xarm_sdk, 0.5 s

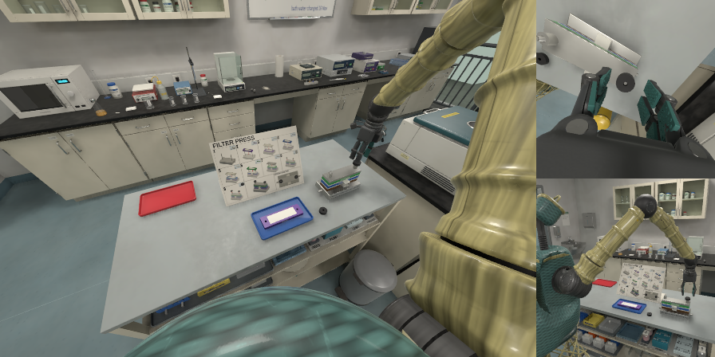R 687 -600 185, 0 0 -100, 38 -93 0, 56. Base. Head -14 44. Camera 130 -21 687, 70 -17 -70, -24 -97 0
arm.set_servo_cartesian([686.9, -599.6, 184.7, -179.8, 0.2, 22.1])
arm.set_gripper_position(425)
base.move(0.0, 0.0, 0.0)
head.move(-13.8, 44.0)

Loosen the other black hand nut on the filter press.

arm.set_servo_cartesian([684.7, -600.1, 158.4, -180.3, 0.3, 6.2])
arm.set_gripper_position(380)
